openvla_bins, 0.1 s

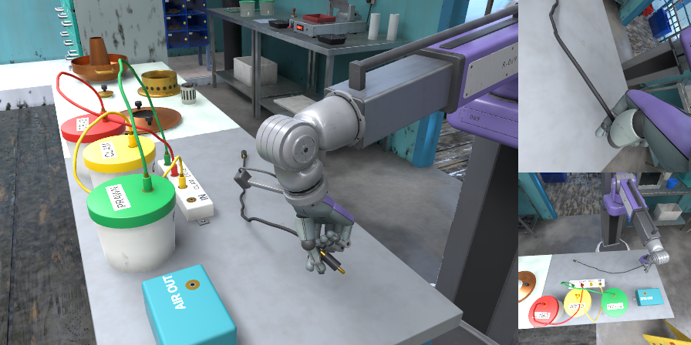R 93 153 669, 2 100 6, 57 -7 82, 0, tips 10 53 118, 21 35 112, 5 34 72, -8 29 64, -17 31 56. Base. Camera 521, 0 -88 -47

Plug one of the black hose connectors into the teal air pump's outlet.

138 130 131 124 140 121 0 128 128 128 128 128 128 128 128 128 128 128 128 128 128 128 128 128 128
